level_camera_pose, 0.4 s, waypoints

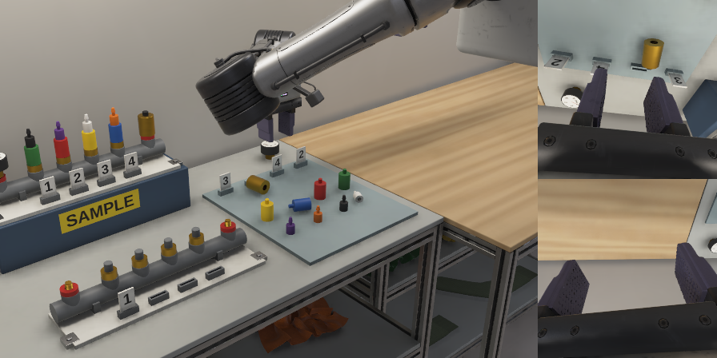R 311 371 1536, 0 100 0, -66 0 -75, 94. L 9 531 1303, 0 100 0, -78 0 -62, 42. Base. Camera 1428, 0 44 90, 100 1 0
R578593634500600500434500425094 L502633576500600500422500438042 B500500500

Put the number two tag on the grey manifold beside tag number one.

L516645600500600500422500438042
